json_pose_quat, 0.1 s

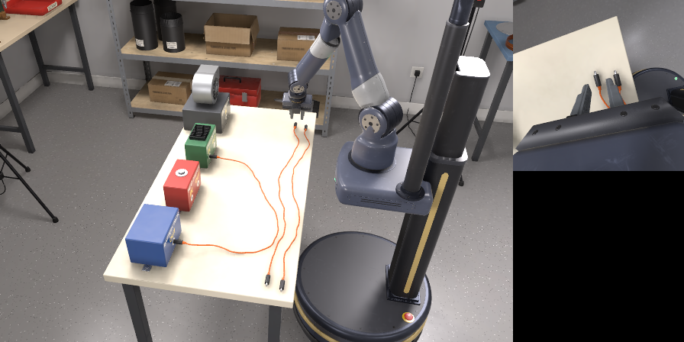R 357 -269 862, 1 -42 -91, -100 -3 1, 30. Camera 205 1328 1824, 15 -77 -62, -98 -20 1
{"arm": {"position": [0.357, -0.269, 0.862], "rotation": [0.151, 0.703, -0.678, 0.152], "gripper": 0.030}}

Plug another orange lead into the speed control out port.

{"arm": {"position": [0.357, -0.270, 0.857], "rotation": [0.150, 0.703, -0.678, 0.154]}}
